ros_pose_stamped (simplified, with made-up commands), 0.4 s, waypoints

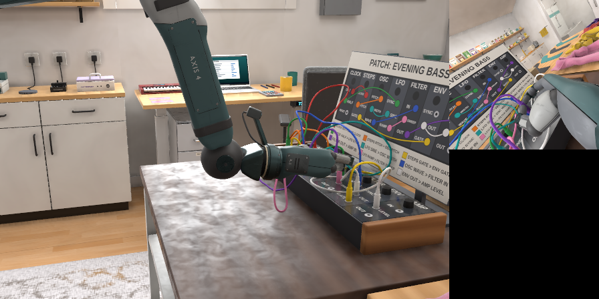R 681 -317 930, 97 13 -18, 13 -99 0, 0, tips 18 36 106, 19 56 107, 6 45 63. Camera -10 -821 1188, 61 75 -28, 78 -63 -1
pose: {position: {x: 0.6814, y: -0.3168, z: 0.9304}, orientation: {x: -0.767, y: -0.052, z: -0.638, w: 0.041}}
gripper: {position: 0.0000}
thumb: {thumb_x: 0.0179, thumb_y: 0.0362, thumb_z: 0.1059}
index: {index_x: 0.0189, index_y: 0.0562, index_z: 0.1074}
middle: {middle_x: 0.0062, middle_y: 0.0448, middle_z: 0.0626}

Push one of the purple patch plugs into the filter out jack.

pose: {position: {x: 0.6803, y: -0.3174, z: 0.9099}, orientation: {x: -0.764, y: -0.051, z: -0.642, w: 0.042}}
thumb: {thumb_x: 0.0185, thumb_y: 0.0401, thumb_z: 0.1044}
index: {index_x: 0.0197, index_y: 0.0514, index_z: 0.1047}
middle: {middle_x: 0.0062, middle_y: 0.0448, middle_z: 0.0629}
